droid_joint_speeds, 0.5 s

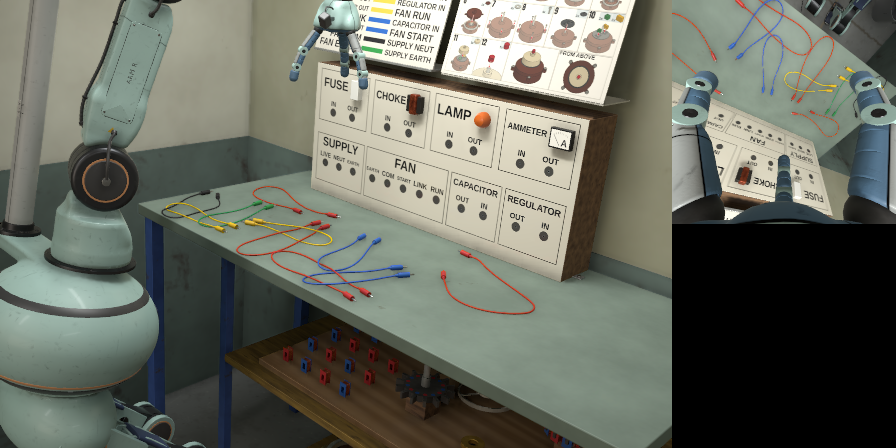R joints 23 3 72 4 96 -112, 396 -148 392, 0 0 -100, 0 100 0, 142, tips 0 -82 147, 71 41 147, -71 41 147. Torso joints 189. Base. Camera -693 -1259 630, 67 66 -34, 72 -69 7

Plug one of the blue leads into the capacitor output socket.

[0.02, -0.04, 0.04, 0.02, -0.02, -0.02, 0.00, 0.000, 0.000, 0.000, 0.000, 0.000, 0.000, 0.000, 0.000, 0.000, -0.094, 0.000, 0.000, 0.000]
